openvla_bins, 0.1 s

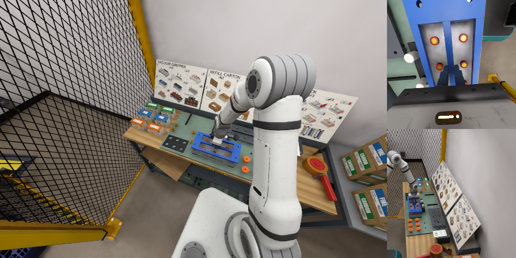R 143 104 801, 0 62 78, -37 73 -58, 13. Base. Camera 1573, 0 -62 -79

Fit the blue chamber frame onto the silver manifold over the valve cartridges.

128 131 131 128 128 128 0 128 128 128
